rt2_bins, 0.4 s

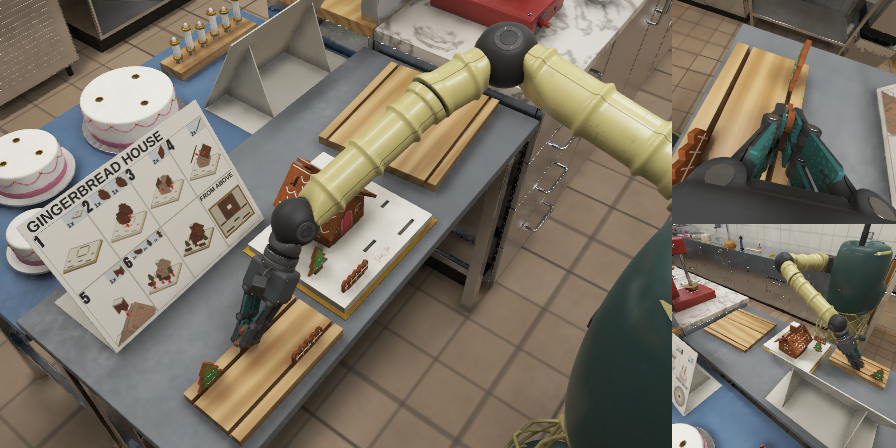R 635 399 60, -10 65 -75, 99 15 -1, 7. Camera 65 692 1082, 48 -44 -76, -68 -73 -1

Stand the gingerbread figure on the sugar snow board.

0 128 127 140 128 128 128 237
